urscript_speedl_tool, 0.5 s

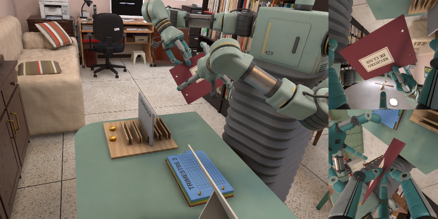R 107 256 902, 60 71 -38, -4 50 87, 0, tips 0 -10 146, 5 4 145, -5 4 146. L 159 270 828, -5 49 87, -81 49 -33, 142, tips 0 104 131, 90 -52 133, -89 -52 133. Base. Camera 567, 3 46 89, 100 -7 0

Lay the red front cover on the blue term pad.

speedl(in_tool([0.000, 0.000, 0.000, 0.00, 0.00, 0.00]), a=5) # right
rq_move(210) # right
set_thumb([0.000, 0.000, 0.000]) # right
set_index([0.000, 0.000, 0.000]) # right
set_middle([0.000, 0.000, 0.000]) # right
speedl(in_tool([-0.006, 0.006, 0.096, -0.01, -0.05, 0.07]), a=5) # left
rq_move(0) # left
set_thumb([0.000, 0.000, 0.000]) # left
set_index([0.000, 0.000, 0.000]) # left
set_middle([0.000, 0.000, 0.000]) # left
set_base([0.000, 0.000, 0.000])
